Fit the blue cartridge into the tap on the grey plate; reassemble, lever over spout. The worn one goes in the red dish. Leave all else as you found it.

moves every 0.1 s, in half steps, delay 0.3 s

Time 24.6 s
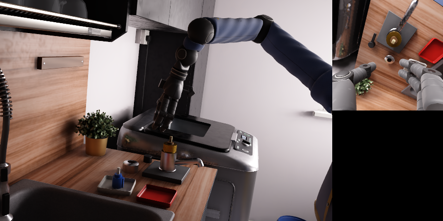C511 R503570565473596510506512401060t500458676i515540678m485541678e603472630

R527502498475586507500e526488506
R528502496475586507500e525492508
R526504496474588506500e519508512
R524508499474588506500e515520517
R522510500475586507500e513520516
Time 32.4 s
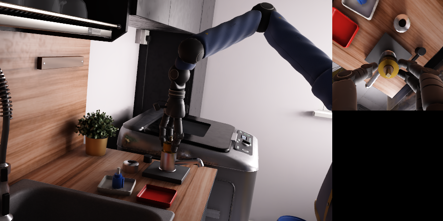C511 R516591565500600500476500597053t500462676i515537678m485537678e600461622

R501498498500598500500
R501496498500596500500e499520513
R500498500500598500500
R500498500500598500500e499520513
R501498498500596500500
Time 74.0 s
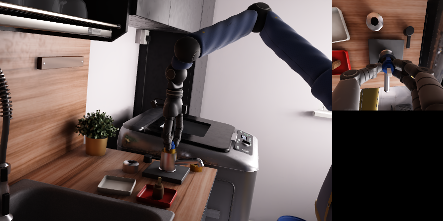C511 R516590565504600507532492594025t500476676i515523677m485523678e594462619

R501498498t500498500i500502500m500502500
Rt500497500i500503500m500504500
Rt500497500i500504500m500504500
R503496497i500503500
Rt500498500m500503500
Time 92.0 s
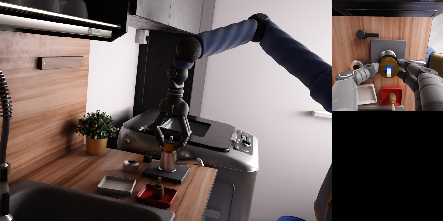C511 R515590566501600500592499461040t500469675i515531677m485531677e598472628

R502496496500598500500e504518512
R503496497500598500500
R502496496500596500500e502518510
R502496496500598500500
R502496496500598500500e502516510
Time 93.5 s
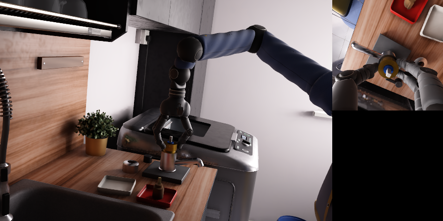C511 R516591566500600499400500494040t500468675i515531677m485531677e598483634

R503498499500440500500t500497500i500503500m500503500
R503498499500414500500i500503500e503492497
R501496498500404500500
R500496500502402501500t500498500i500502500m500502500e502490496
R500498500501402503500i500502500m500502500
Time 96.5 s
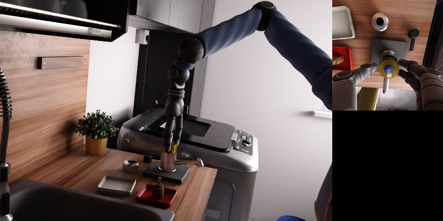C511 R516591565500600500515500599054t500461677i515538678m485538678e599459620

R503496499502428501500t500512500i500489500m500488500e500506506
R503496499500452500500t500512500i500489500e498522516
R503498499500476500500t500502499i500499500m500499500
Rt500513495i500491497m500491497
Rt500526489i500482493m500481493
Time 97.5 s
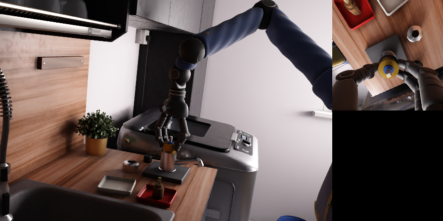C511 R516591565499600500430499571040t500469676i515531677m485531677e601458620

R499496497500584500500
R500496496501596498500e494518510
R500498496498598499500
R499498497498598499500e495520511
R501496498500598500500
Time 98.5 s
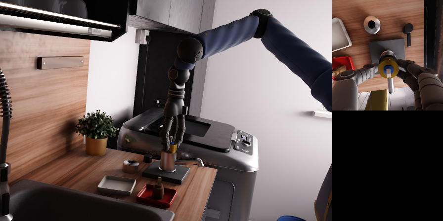C511 R516591565500600501552499585040t500469676i515531677m485531677e599468626

R501498498500598500500e499518513
R501496498499596502500
R501498498499596502500e502518512
R503498499500598500500
R503496499500598500500
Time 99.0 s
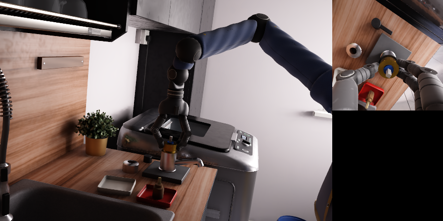C511 R515591566501600501599499512040t500469676i515531677m485531678e598472628

R501496498500598500500e504518512
R503498497500598500500
R503498497500598500500e502520512
R502496496500596500500
R502496496500598500500e502516510
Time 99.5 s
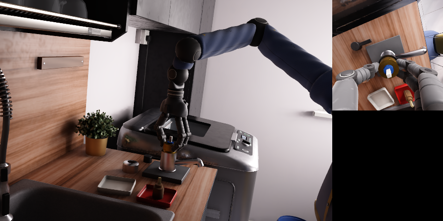C511 R516591566501600500572499430040t500469676i515531677m485531678e598476630

R502498496500598500500
R502498496500598500500e502516510
R502496496500598500500
R502496496500598500500e502516510
R502498496500596500500
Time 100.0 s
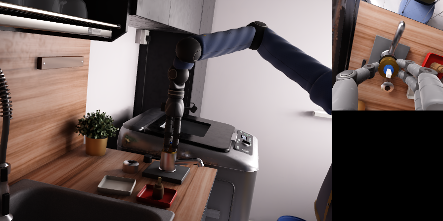C511 R516591566501600500490500401040t500469676i515531677m485531678e598480632

R502498496500596500500e501514507
R502496496500596500500
R500496496500598500500
R500498496500592500500t500523492i500482495m500481495e498510504
R502498496500570500500t500507498i500495499m500494499e502492496
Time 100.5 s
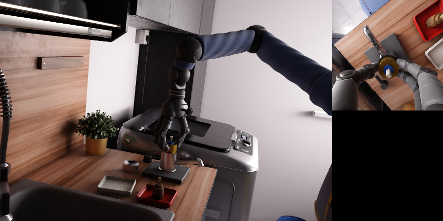C511 R516591566500600499416500446040t500469676i515531677m485531678e598483634

R502496496500542500500t500499500i500501500m500501500
R501498498500506500500t500498500i500502500m500502500
R501498498500472500500t500497500i500503500m500503500
R501498498500438500500t500496500i500504500m500504500e502490496
R501496498500416500500t500495500i500505500m500504500
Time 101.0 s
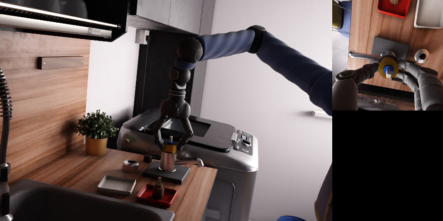C511 R516591566499600500401499512042t500467676i515532678m485532678e598483634

R501496498502406501500
R503498499502404501500i500502500m500502500e501494498
R501498498500404500500
R501496498500406500500e502490496
R500496500502406501500
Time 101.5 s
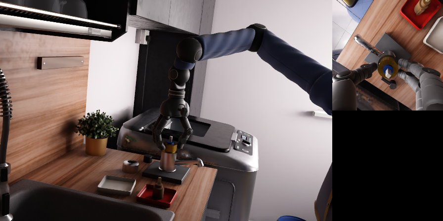C511 R516591566500600499410500457053t500461676i515537678m485537678e598481633

R501496498501406503500e502488494
R499498497500404500500
R499496497500402500500e500488494
R499496497500400500500
R500496496501400503500e500488494
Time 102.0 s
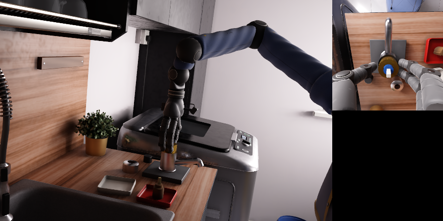C511 R516591566500600500475500403055t500461676i515538678m485538678e598478631

R502498496501400503500
R502496496502400501500e499488493
R502496496502400501500
R500498496500400500500e499486491
R500498496500404500500t500502500i500497500m500497500
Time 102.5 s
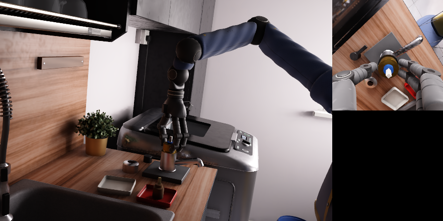C511 R516591566500600500562500422055t500461676i515538678m485538678e598474629

R500496496500424500500t500511500i500489500m500488500
R502496496500448500500i500489500
R502498496500474500500t500507500i500494500m500495500
R501498498t500504498i500496498m500496498
R501498498t500518493i500486495m500486495
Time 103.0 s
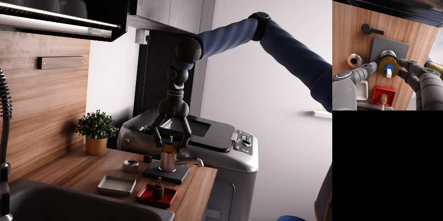C511 R515591566501600500600499495049t500463676i515535678m485535678e598470627

Rt500530488i500476492m500476492
R501496498501502503500t500531488i500475492m500475492
R501496498501514503500t500532487i500473491m500473491e504500502
R501496498500530500500
R501496498500558500500
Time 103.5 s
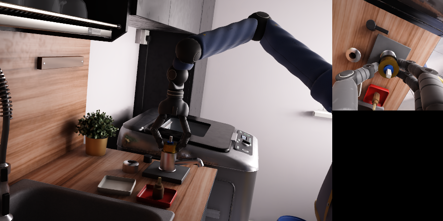C511 R515591566501600500600499507041t500468675i515532677m485531678e598470627

R503496499500584500500e502518512
R503496499500596500500
R503496499500596500500e502518512
R503496499500598500500
R503496499500598500500e502518512
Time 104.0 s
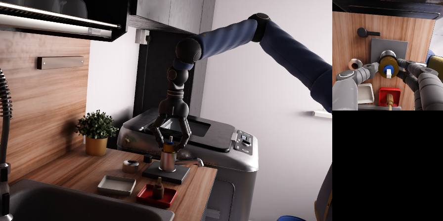C511 R515591566501600500594499467040t500469675i515532677m485531678e598471627

R503496497500598500500
R503496497500598500500e500518511
R503496497500598500500
R503496497500586500500e500514506
R503496497500570500500
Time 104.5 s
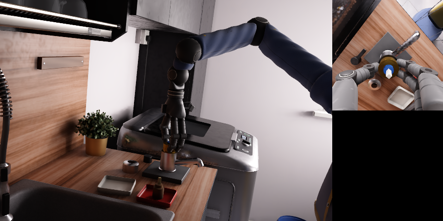C511 R516592566500600500533500406040t500469675i515531677m485531678e598476630

R503496497500558500500
R502496496498556499500
R502496496498556499500e500510504
R502494496500558500500e501496498
R502494494500556500500e504478491
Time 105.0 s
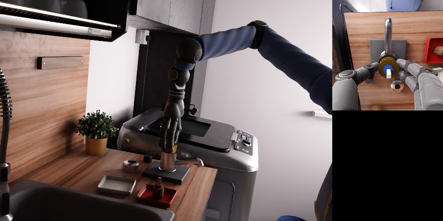C511 R516592566500600500462500408040t500469675i515532677m485531678e599479632

R502496496500556500500
R502494496500556500500e502500501
R502494496500556500500
R502496496500558500500
R502494496498558499500e503512508
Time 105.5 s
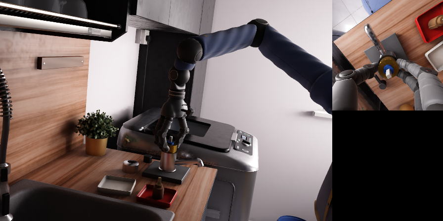C511 R516592566500600500421500439040t500469675i515531677m485531678e599477631

R501498498500482500500
Ri500476492m500472490
hold
hold
hold
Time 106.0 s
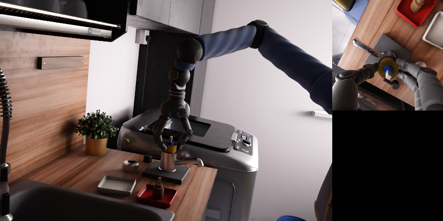C511 R517592565500600499406500465039t500468675i515530677m485531678e599478631

Rt500518494i500486496m500484496
Rt500502500i500499500m500498500
Rt500499500i500501500m500501500
Rt500498500i500503500m500503500
Rt500497500i500503500m500504500
Rt500496500i500505500m500505500
Rt500495500i500505500
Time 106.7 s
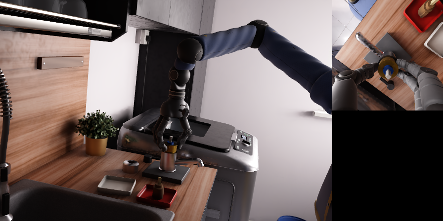C511 R516592566500600500409500459044t500466676i515532678m485532678e599478631

Rt500497500
hold
hold
R503472499t500496501i500504500m500504500
R501450498502494501500t500493501i500506500m500507500e514478497
R497438497501470503500e516468492
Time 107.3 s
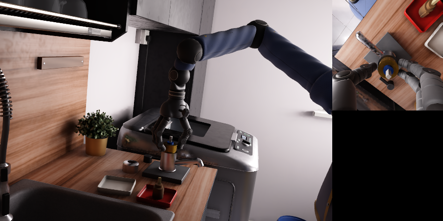C511 R516592566500600500409500458054t500461676i515538678m485538678e599478631

R493444495503442503500e514466488
R487454495505420504500e507472488
R478464495506408507500e503478488
R474476496508404506500e497480486
R471484497508404506500e494482484
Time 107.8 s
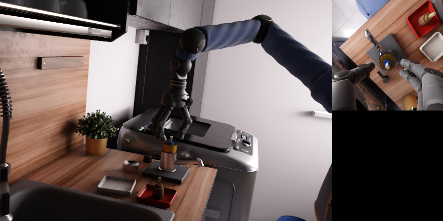C511 R516581566498600500421499439066t500455677i515543678m485544678e602471630

R470494494510404506500e490488487
R470500494511404505500e488488486
R470504494513404505500e486492486
R467508495515402506500e486494488
R466512494516400504500e482494486
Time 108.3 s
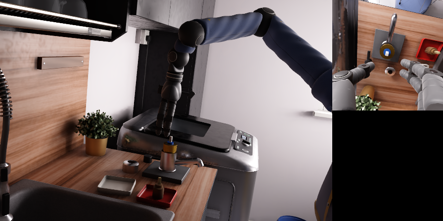C511 R508576566492600503496502400067t500454677i515544678m485544678e601465625

R466516494516400502500e481494483
R465520496518402503500e480498485
R466522494520400504500e478498484
R467526495521400502500e478498484
R468530493523400503500e475500481
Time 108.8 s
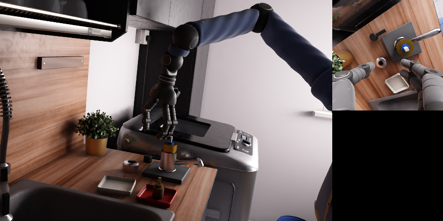C511 R499579565486599505576514436067t500454677i515544678m485544678e596462620

R467532495523402501500e475502483
R469536496525402502500e473502482
R472540495526404500500e473504482
R476546494528404501500e471508481
R478550495528406501500e470512483
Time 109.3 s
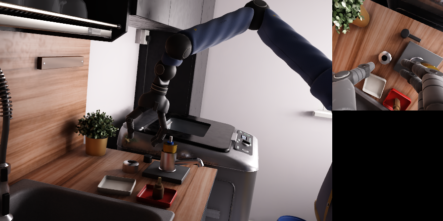C511 R489587564479598508595518525067t500454677i515544678m485544678e589460614

R486546496524422499500e476530505
R493536497518444499500e481556529
R499522497509470499500e491550531
R501506498504488502500e498526516
hold
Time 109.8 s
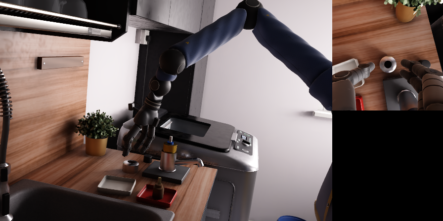C511 R482600564473596511544502590067t500454677i515544678m485544678e582462609

R502494494
hold
hold
R501508498e494520510
R501520498500502500500e489538517
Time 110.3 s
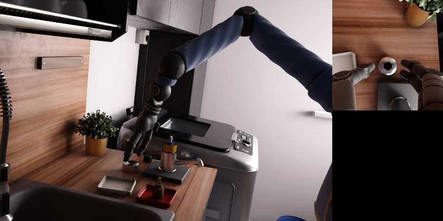C511 R482603564471595511530498595067t500454677i515544678m485544678e581467613

R503536499e487558527
R503544499500502500500t500503500i500498500m500497500e487568531
R501538498t500505499i500497500e488562528
R502524496t500502500i500498500e490546518
R502510496t500506499i500495500m500495500
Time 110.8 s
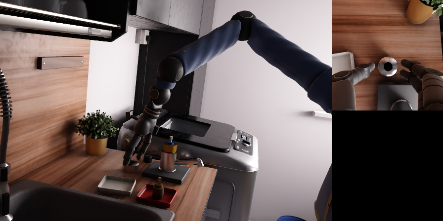C511 R482608564471595511531498595067t500454677i515544678m485544678e579474616

Rt500499500i500500501m500499500
hold
Rt500503500i500496500m500496500
Rt500507500i500493499m500494500
Rt500509499m500494499
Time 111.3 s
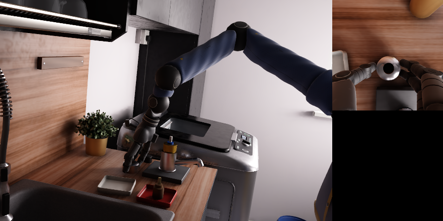C511 R482614564471595511532498595058t500460676i515540678m485540678e577483619

Rt500520495i500485497m500485497
Rt500531489i500476493m500475493
Rt500533488i500474492m500473492
Rt500534488i500472492m500471492
hold
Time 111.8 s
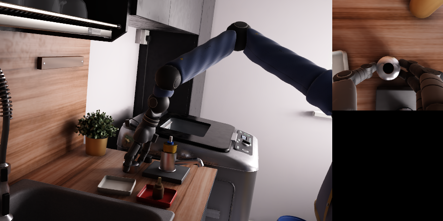C511 R482614564471595511532498595051t500463676i515537678m485537678e577483620

hold
R502486496e503510508
R503468497e512514518
R512438498e525504523
R520410500e536478517
R529392497e546458510
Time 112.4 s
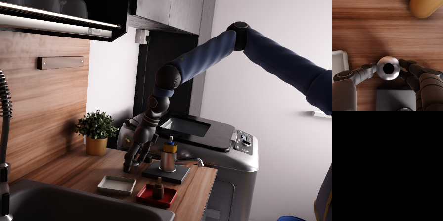C511 R482613564471595511532498595049t500464676i515536678m485536678e578483620

R536390496e549452507
R543394496499500497500e553452509
R546396500e554454510
R552398500e559456509
R559402499
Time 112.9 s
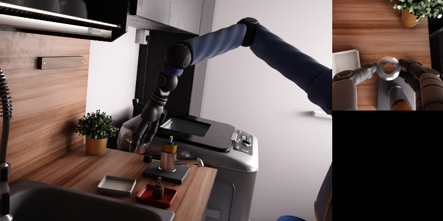C511 R487591564471595511532499595049t500464676i515536678m485536678e588476624

R567406500502500496500
R572418500e563466511
R574466498e560476512
R572518500e544502520
R549566501500500496500e512530524
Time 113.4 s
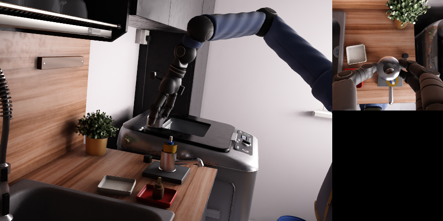C511 R502566565471595511532499595049t500464676i515536678m485536678e605464627

R524592499e484544522
R508596497e472546516
R502580494e475540513
R503552497
R503528497
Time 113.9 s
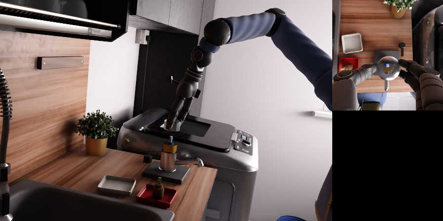C511 R516573565473596511532498595049t500464676i515536678m485536678e612465631

R503516497
R502512496e496530516
R501506498
hold
R502496496
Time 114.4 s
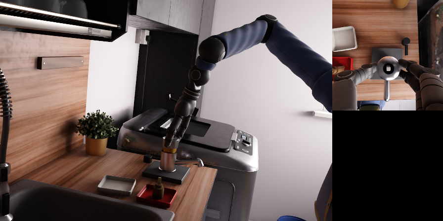C511 R516587565474596511532498595049t500464676i515536678m485536678e607471632

hold
hold
hold
R501506498
R501514498
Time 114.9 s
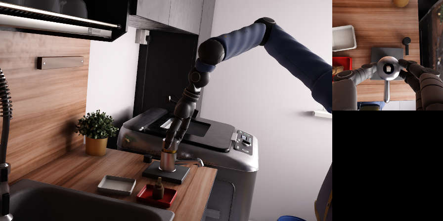C511 R516588565474596511532498595049t500464676i515536678m485536678e606474633

R502518496
R502518496
R503518497
R503524497
hold
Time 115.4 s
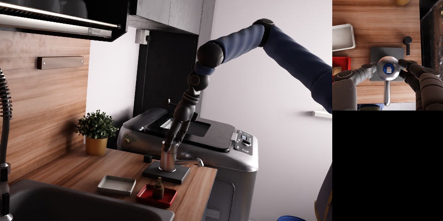C511 R516591565473596511532498595049t500464676i515536677m485536678e605476634

hold
R503508499
R503498499t500526492i500479495m500479495
R503498499t500509498i500493499m500493499
Rt500499500i500501500m500501500
